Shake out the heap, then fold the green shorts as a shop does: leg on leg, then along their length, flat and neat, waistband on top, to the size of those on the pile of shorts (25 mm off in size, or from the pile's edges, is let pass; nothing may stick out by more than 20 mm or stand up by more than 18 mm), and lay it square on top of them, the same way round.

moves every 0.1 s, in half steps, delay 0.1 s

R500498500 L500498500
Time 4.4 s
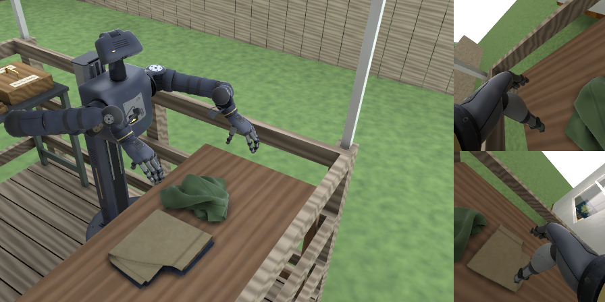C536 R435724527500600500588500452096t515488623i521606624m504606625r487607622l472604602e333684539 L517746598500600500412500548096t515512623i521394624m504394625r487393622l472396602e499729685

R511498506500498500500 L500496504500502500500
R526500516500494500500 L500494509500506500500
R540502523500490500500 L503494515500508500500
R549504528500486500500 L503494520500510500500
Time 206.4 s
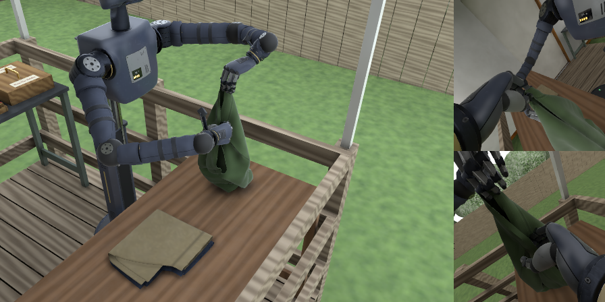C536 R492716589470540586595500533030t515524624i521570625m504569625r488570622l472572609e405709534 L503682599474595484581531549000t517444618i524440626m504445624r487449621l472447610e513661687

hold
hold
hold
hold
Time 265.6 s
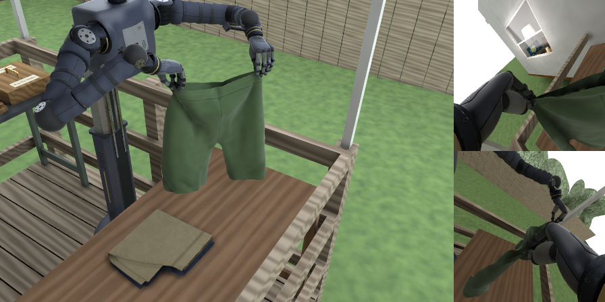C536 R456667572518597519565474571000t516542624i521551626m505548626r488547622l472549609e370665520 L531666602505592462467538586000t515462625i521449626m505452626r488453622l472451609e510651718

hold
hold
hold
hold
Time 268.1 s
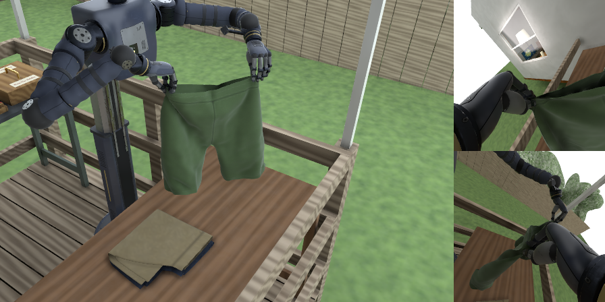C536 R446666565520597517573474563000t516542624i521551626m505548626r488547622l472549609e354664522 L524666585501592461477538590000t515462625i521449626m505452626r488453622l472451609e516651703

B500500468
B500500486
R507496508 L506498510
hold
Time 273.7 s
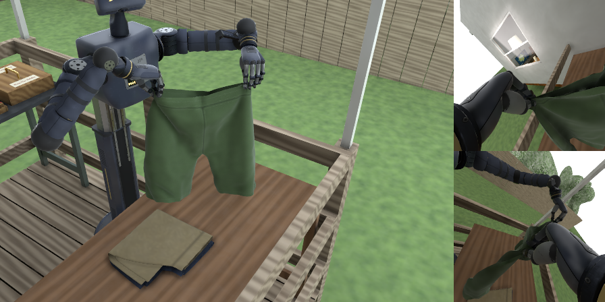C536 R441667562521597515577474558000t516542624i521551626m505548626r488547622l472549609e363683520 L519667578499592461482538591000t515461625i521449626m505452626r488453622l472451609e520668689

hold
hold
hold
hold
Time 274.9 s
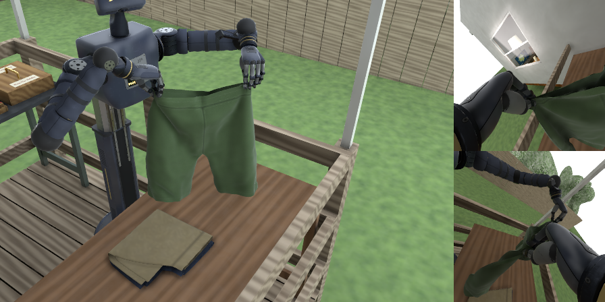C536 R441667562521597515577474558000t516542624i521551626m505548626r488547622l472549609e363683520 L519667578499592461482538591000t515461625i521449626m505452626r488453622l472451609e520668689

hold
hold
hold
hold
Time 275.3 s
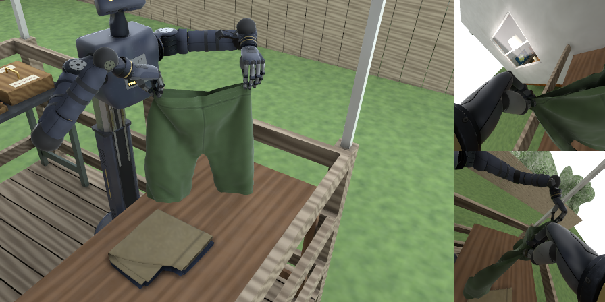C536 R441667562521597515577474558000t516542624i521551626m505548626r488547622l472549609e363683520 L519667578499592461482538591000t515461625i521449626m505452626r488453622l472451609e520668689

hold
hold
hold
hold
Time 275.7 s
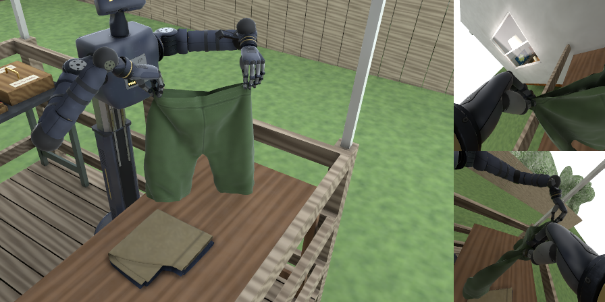C536 R441667562521597515577474558000t516542624i521551626m505548626r488547622l472549609e363683520 L519667578499592461482538591000t515461625i521449626m505452626r488453622l472451609e520668689

hold
hold
hold
hold
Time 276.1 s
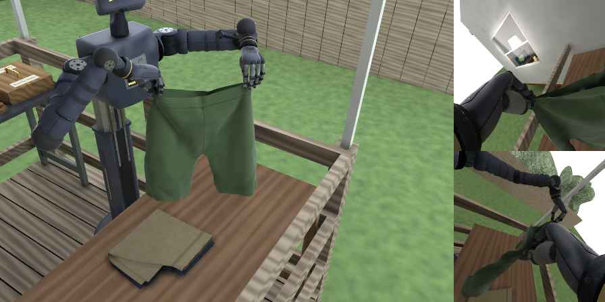C536 R441667562521597515577474558000t516542624i521551626m505548626r488547622l472549609e363683520 L519667578499592461482538591000t515461625i521449626m505452626r488453622l472451609e520668689

hold
hold
hold
hold
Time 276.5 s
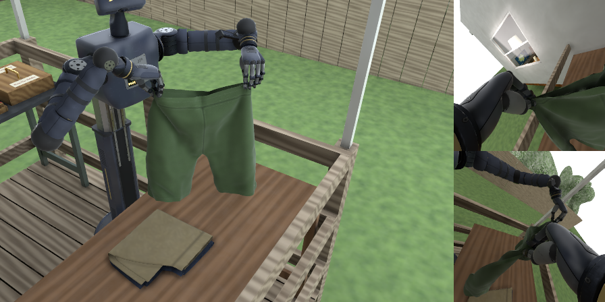C536 R441667562521597515577474558000t516542624i521551626m505548626r488547622l472549609e363683520 L519667578499592461482538591000t515461625i521449626m505452626r488453622l472451609e520668689

hold
hold
hold
hold
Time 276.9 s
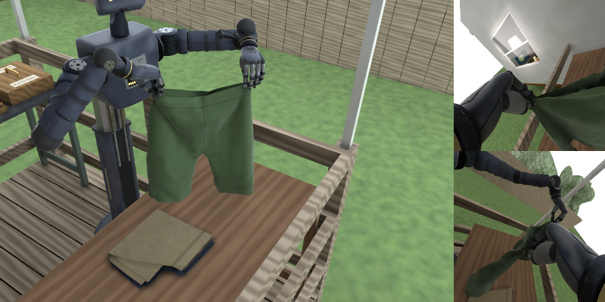C536 R441667562521597515577474558000t516542624i521551626m505548626r488547622l472549609e363683520 L519667578499592461482538591000t515461625i521449626m505452626r488453622l472451609e520668689

hold
hold
hold
hold
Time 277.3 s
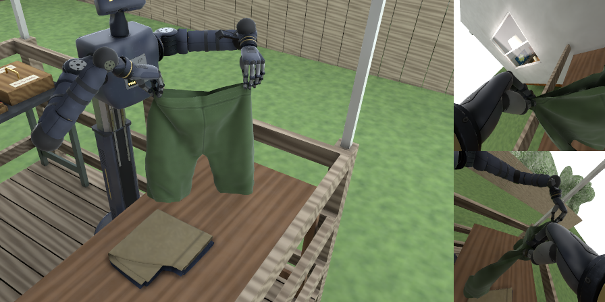C536 R441667562521597515577474558000t516542624i521551626m505548626r488547622l472549609e363683520 L519667578499592461482538591000t515461625i521449626m505452626r488453622l472451609e520668689

hold
hold
hold
hold
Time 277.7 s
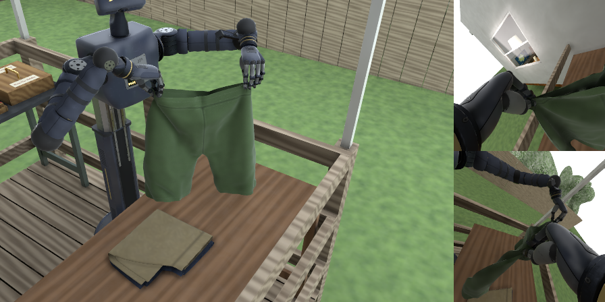C536 R441667562521597515577474558000t516542624i521551626m505548626r488547622l472549609e363683520 L519667578499592461482538591000t515461625i521449626m505452626r488453622l472451609e520668689

hold
hold
hold
hold
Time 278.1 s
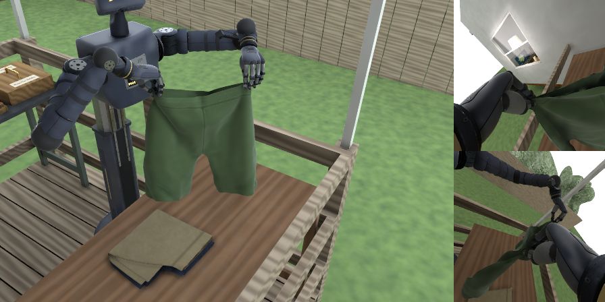C536 R441667562521597515577474558000t516542624i521551626m505548626r488547622l472549609e363683520 L519667578499592461482538591000t515461625i521449626m505452626r488453622l472451609e520668689

hold
hold
hold
hold
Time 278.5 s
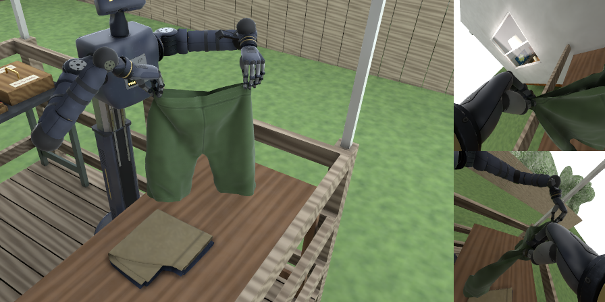C536 R441667562521597515577474558000t516542624i521551626m505548626r488547622l472549609e363683520 L519667578499592461482538591000t515461625i521449626m505452626r488453622l472451609e520668689

hold
hold
R498496499 L498498495
R495496497500502500500 L497498489498502499500
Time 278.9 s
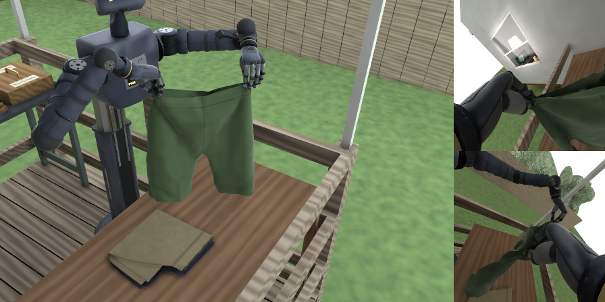C536 R441666562521597515577474558000t516542624i521551626m505548626r488547622l472549609e363683520 L519667577499592461482538591000t515461625i521449626m505452626r488453622l472451609e520668689

R493498496 L497498485497502496500
R495498497502504501500 L498496483497502496500
R494498499 L498498483496502498500
R492498498500504500500 L498498483496502498500
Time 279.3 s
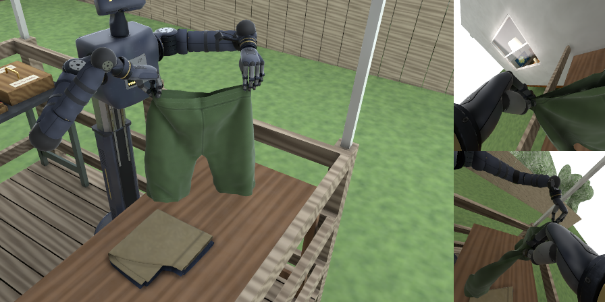C536 R440667561521597516578474556000t516542624i521551626m505548626r488547622l472549609e361683520 L519667573500591459485540590000t515461625i521449626m505452626r488453622l472451609e520669686

R493498496499504502500 L497498480497504496500
R493496496501504503500 L496498478497504496500
R493498496502504501500 L497498476497502496500
R493498496500504500500 L495498475496502495500
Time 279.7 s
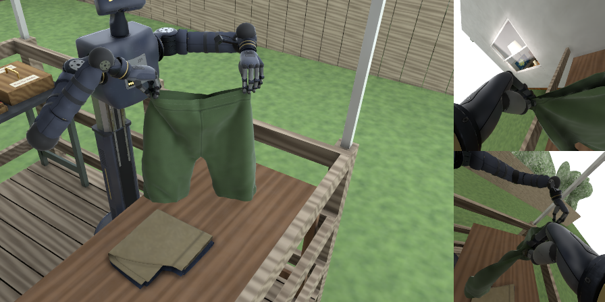C536 R438667560520597516580475554000t516542624i521551626m505548626r488547622l472549609e359683520 L518667568501591458488542590000t515461625i521449626m505452626r488453622l472451609e519669682

R491498495500504500500 L496498473496504495500
R491498495501504503500 L496498473496504495500
R492498494501506503500 L494498472496504495500
R494498495502506501500 L493498469496504495500
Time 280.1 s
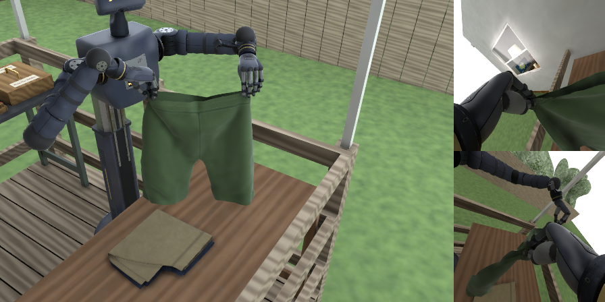C536 R437667559520597515582475551000t516542624i521551626m505548626r488547622l472549609e356682520 L517667562503589455492545589000t515461625i521449626m505452626r488453622l472451609e519670677

R493498496502506501500 L494498468494504495500
R491498495502506501500 L493498467494504495500
R492498494501506503500 L493500467495504497500
R491498495501504503500 L493500467495504497500
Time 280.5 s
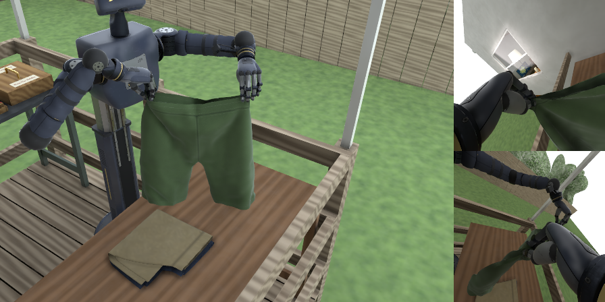C536 R435667557519597516585476547000t516542624i521551626m505548626r488547622l472549609e354682520 L516667554504587451496549587000t515461625i521449626m505452626r488453622l472451609e518671671

R491498495502506501500 L493498467494504495500
R492498494502506501500 L493498467494504495500
R492498494501506503500 L489498465493504496500
R494498495501506503500 L490498463493504496500e493498474
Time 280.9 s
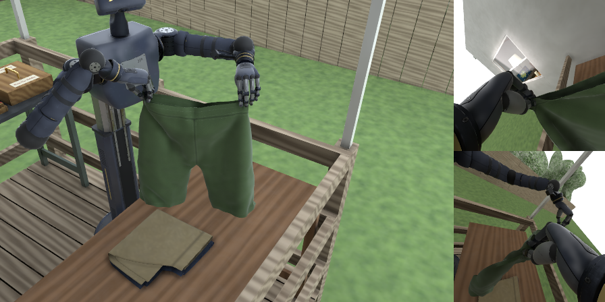C536 R433668556519597516587476543000t516542624i521551626m505548626r488547622l472549609e351682521 L514668546505585448500553585000t515461625i521449626m505452626r488453622l472451609e516672665

R494498495502506501500 L492498464494504495500
R494498495502506501500 L491498466494504495500
R494498495502506501500 L489500465493504496500
R494498495502506501500 L489498465493504496500
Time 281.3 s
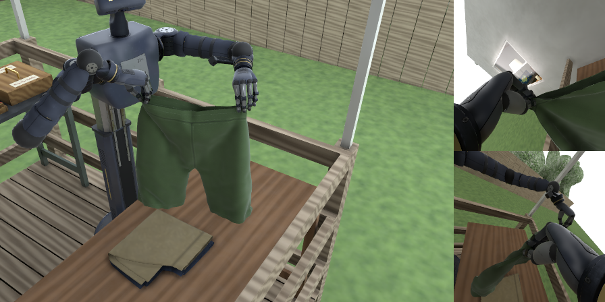C536 R432668555519597516589476539000t516542624i521551626m505548626r488547622l472549609e348681521 L512668538506582444505556583000t515461625i521449626m505452626r488453622l472451609e514672659

R495498493501508503500 L492498464493504496500
R497498494501508503500 L489498465493504496500
R497498494502506501500 L487500464493504496500
R496498495502506501500 L489498465493504496500
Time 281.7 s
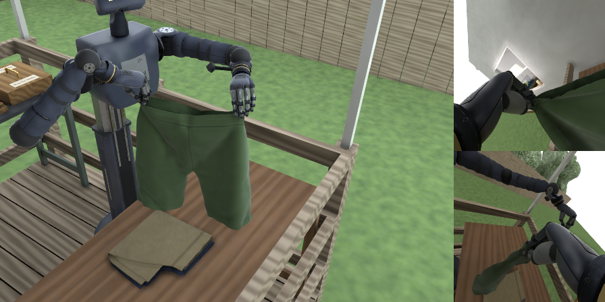C536 R431668553518597516591477534000t516542624i521551626m505548626r488547622l472549609e346681522 L510668530506579439509560579000t515461625i521449626m505452626r488453622l472451609e511673652

R496496495502506501500 L490498468495504497500
R496498495502506501500 L487498468495504497500
R497498494502506501500 L489500469493502496500
R497498494500506500500 L489498469493502496500
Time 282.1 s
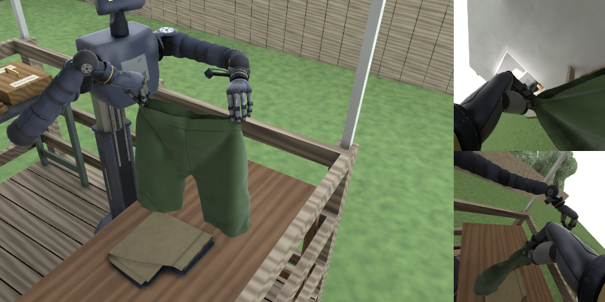C536 R431668552518597517593478530000t516542624i521551626m505548626r488547622l472549609e344681522 L508669522506577436513563577000t515461625i521449626m505452626r488453622l472451609e508674646

R497498496502506501500 L489498469495504497500
R497498496 L489498469495504497500
R497498494501504503500 L490498472494502499500
R498498495501506503500 L491498475494502499500
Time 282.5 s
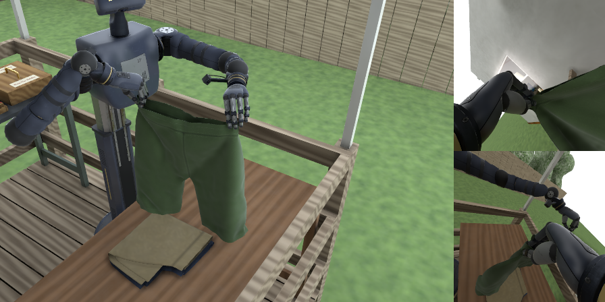C536 R430669550518597517594478527000t516542624i521551626m505548626r488547622l472549609e342680523 L505669515506574433515566574000t515461625i521449626m505452626r488453622l472451609e504675640

R499498497 L490498477495502497500
R499498497500504500500 L490498477495502497500
R497496496502506501500 L491498477495502497500
R497496496 L491498479495502497500
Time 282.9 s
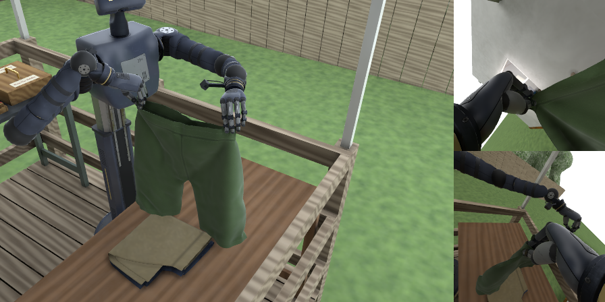C536 R430669549517597517595479523000t516542624i521551626m505548626r488547622l472549609e341680523 L503669510506571430518568571000t515461625i521449626m505452626r488453622l472451609e500676635

R500498496500504500500 L491498482
R502498496500504500500 L493498483496502500500
R499498497 L495498484496502500500
R499498497502502501500 L492498485496502498500
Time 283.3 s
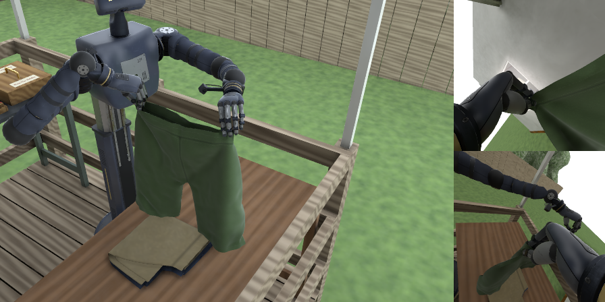C536 R430669548518597517596479521000t516542624i521551626m505548626r488547622l472549609e341680523 L502669506505569428519570569000t515461625i521449626m505452626r488453622l472451609e497676631

L493498487e492492494
R500496500500502500500 L494498490498500499500e496490495
R500496500500502500500 L498496495
hold
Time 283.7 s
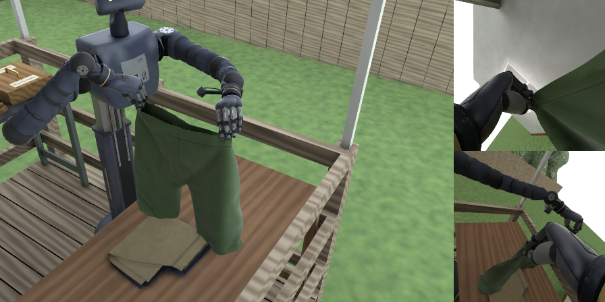C536 R430669548518597517596479519000t516542624i521551626m505548626r488547622l472549609e341680523 L500670503505568427520571568000t515461625i521449626m505452626r488453622l472451609e495675630

hold
hold
hold
hold
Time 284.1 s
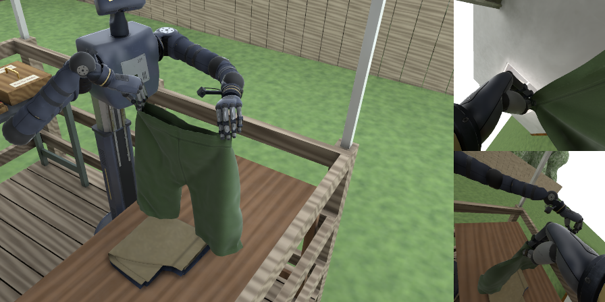C536 R430669548518597518596479519000t516542624i521551626m505548626r488547622l472549609e340680523 L500669503505568427520571568000t515461625i521449626m505452626r488453622l472451609e495675630

hold
hold
hold
hold
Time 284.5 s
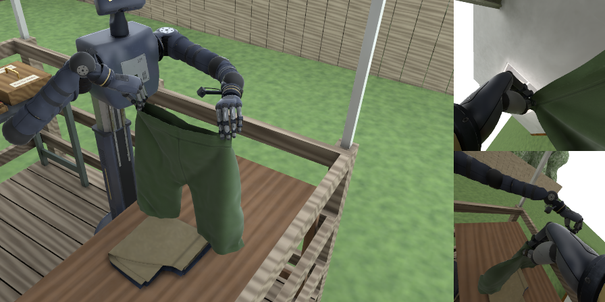C536 R430669548518597518596479519000t516542624i521551626m505548626r488547622l472549609e340680523 L500669503505568427520571568000t515461625i521449626m505452626r488453622l472451609e495675630

hold
hold
hold
hold
hold
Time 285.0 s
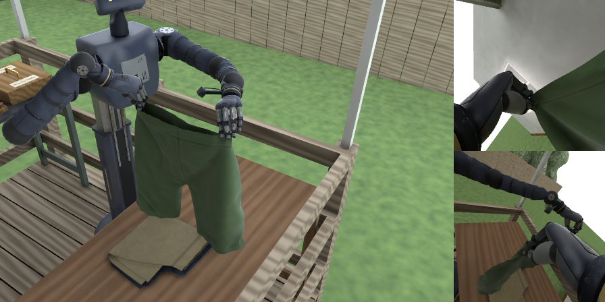C536 R430669548518597518596479519000t516542624i521551626m505548626r488547622l472549609e340680523 L500669503505568427520571568000t515461625i521449626m505452626r488453622l472451609e495675630

hold
hold
hold
hold
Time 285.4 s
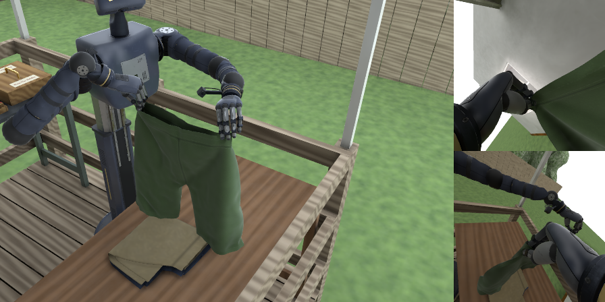C536 R430669548518597518596479519000t516542624i521551626m505548626r488547622l472549609e340680523 L500669503505568427520571568000t515461625i521449626m505452626r488453622l472451609e495675630

hold
hold
hold
hold
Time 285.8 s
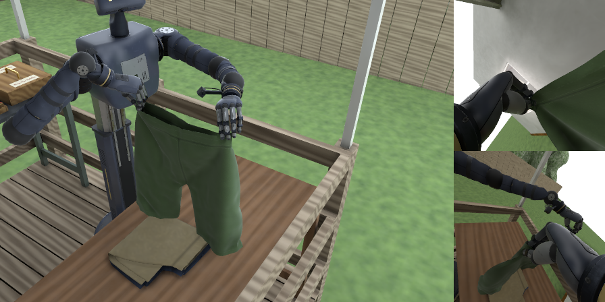C536 R430669548518597518596479519000t516542624i521551626m505548626r488547622l472549609e340680523 L500669503505568427520571568000t515461625i521449626m505452626r488453622l472451609e495675630

hold
hold
R500506504499500502500 L501506503
R501516507 L502514505498502499500e507510508
R503520508498502504500 L503520506e511506510
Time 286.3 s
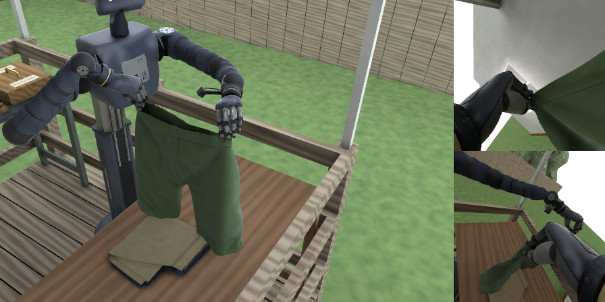C536 R430671548517597517596480519000t516542624i521551626m505548626r488547622l472549609e340680523 L500671503505568427520571568000t515461625i521449626m505452626r488453622l472451609e496676630

R504520509 L505522507
R506522510496500503500 L504524509
R506526510495500504500 L506526510
R507528513497500505500 L505528512
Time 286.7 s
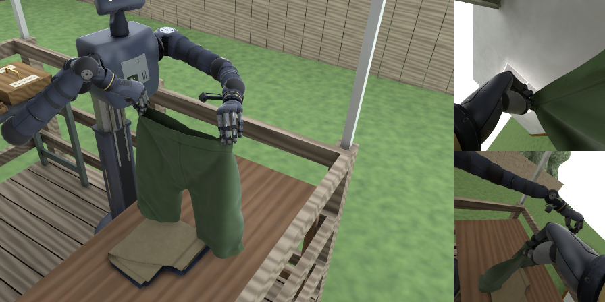C536 R431676550515598515597482519000t516542624i521551626m505548626r488547622l472549609e339681524 L501676505505568427521571567000t515461625i521449626m505452626r488453622l472451609e498679633

R509528514497500505500 L507528513
R510526516497500505500 L510528516
R510528519497500505500 L509528518
R513528523495500504500 L512530520503500499500
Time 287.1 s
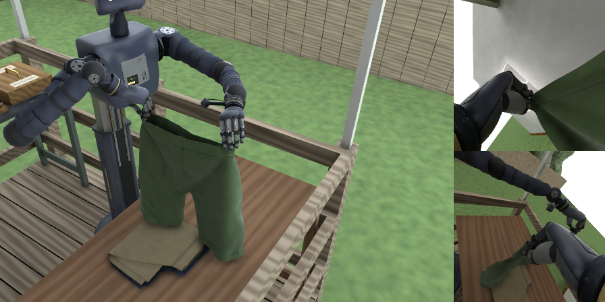C536 R433683552511599513597487519000t516542624i521551626m505548626r488547622l472549609e341683523 L503683508505568427521571567000t515461625i521449626m505452626r488453622l472451609e500684636

R514528525495498504500 L515530524505500498500
R517530527496498507500 L517530527
R520530531495498509500 L519528528503500499500e517514527
R521530533495498509500 L520530531504500500500
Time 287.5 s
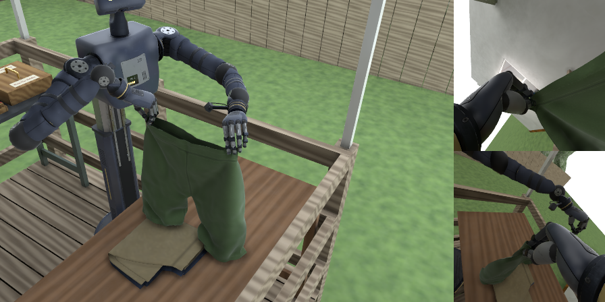C536 R436690558506599510597492521000t516542624i521551626m505548626r488547622l472549609e348686522 L506690513506570429521569569000t515461625i521449626m505452626r488453622l472451609e504688642

R521532533496498507500 L522530532
R521532533495498506500 L521534533504502497500
R520534535495498506500 L521534533504502497500
R522534536495498506500 L521534533503502499500
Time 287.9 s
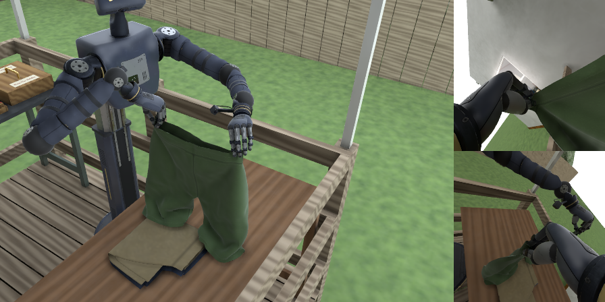C536 R441698565500600506597498523000t516542624i521552626m505548626r488547622l472549609e358690521 L511698520506572431522567571000t515461625i521449626m505452626r488453622l472451609e506692648

R524534537494498508500 L523536534504502500500
R525536538494498508500 L524536535504504500500
R525536538495498509500 L525536538
R524536540495498509500 L524536537503502499500
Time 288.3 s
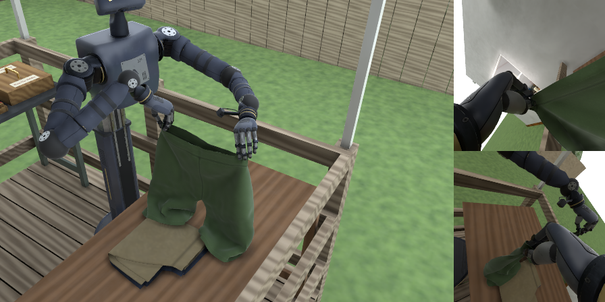C536 R446706573494600502597505524000t516542624i521552626m505548626r488547622l472549609e370693522 L516707527505574432524565572000t515461625i521449626m505452626r488453622l472451609e508699655

R524536540495498506500 L524536537505502498500
R524538540495498506500 L525536538504502500500
R523540542494498508500 L525538538503504499500
R525538542 L525540538503502499500
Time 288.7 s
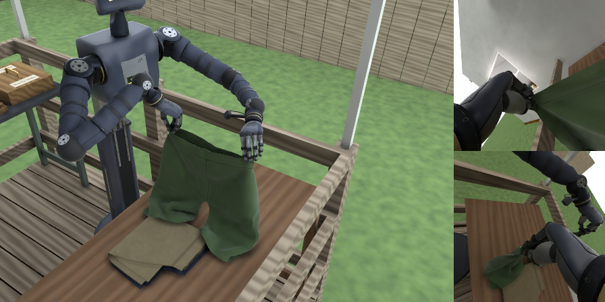C536 R451715581488599498596512526000t516542624i521552626m505548626r488547622l472549609e383697525 L522715536504575434525563574000t515461625i521449626m505452626r488453622l472451609e508704661

R526538541 L525540538505500498500
R524540540 L524538540505500498500
R523540539 L524538540505500498500
R523538539499500497500 L525538538505500498500
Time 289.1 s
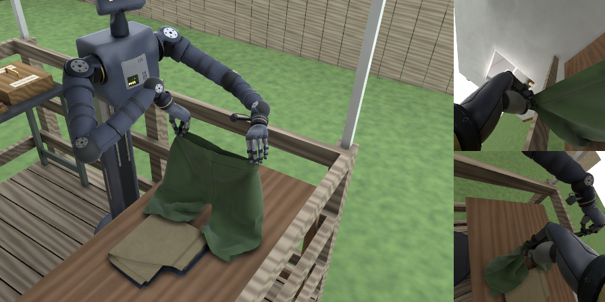C536 R457725590487599497596513526000t516542624i521552626m505549626r488547622l472549609e391703529 L527725544504578437526560576000t515461625i521449626m505452626r488453622l472451609e508708667

R524538540 L525538538505500498500
R525538542501500498500 L525538538506500497500
R524538540501500498500 L525540538506500497500
R523538539502500496500 L525536538505500498500e501506521
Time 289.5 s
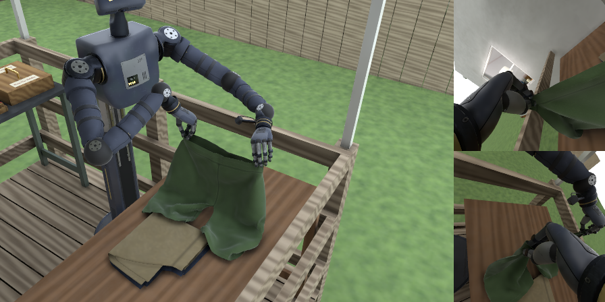C536 R463734598488599497596512526000t516542624i521552626m505549626r488547622l472549609e397709535 L533734553506580441527556578000t515461625i521449626m505452626r488453622l472451609e508712672

R523538539 L524538537505500498500e501506521
R524536537502500496500 L524536537506500497500
R524536537503500495500 L524536537506500497500
R522536536504500493500 L524536535506498497500
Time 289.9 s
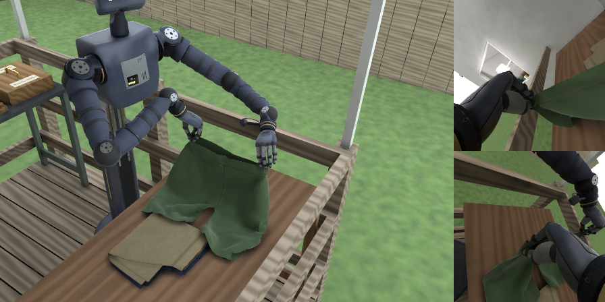C536 R468742607490600498596510526000t516542624i521552626m505548626r488547622l472549609e402715541 L538743561507583444528552581000t515461625i521449626m505452626r488453622l472451609e507713677

R520536535504500493500 L521534533506498497500
R520534535503500495500 L521532533507498495500
R520534535505500496500 L521532533507498495500
R519532533505500494500 L522532532506498497500
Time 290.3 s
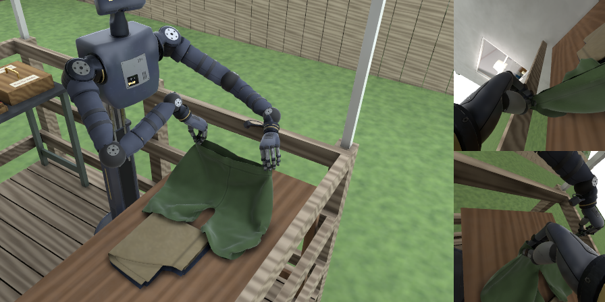C536 R473751615494600500596505526000t516542624i521552626m505548626r488547622l472549609e404721547 L543751569510585448528547583000t515461625i521449626m505452626r488453622l472451609e507715681

R520532531504500493500 L520532531506498497500
R518530530503500495500e505518521 L518530530506498497500
R517528529505500496500e505516521 L519528528505498494500
R517528529505500494500e501518521 L519526528505496494500
